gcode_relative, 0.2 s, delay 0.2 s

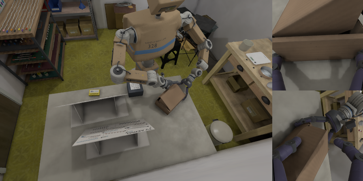R 403 -39 124, 2 75 -66, 39 60 70, 65, tips 0 -42 146, 0 41 146. L 445 19 17, 22 -84 -50, -97 -25 0, 126, tips 0 78 144, 0 -71 147. Base. Camera 742 -609 973, -43 29 -85, 49 87 6

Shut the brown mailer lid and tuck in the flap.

T1 G91 G1 X5.7 Y0.6 Z-4.0 A0.0 B0.0 C0.0 S63.6
T1 M100 (thumb) 0.0 1.0 -0.5
T2 G91 G1 X0.0 Y0.0 Z0.0 A0.0 B0.0 C0.0 S118.0
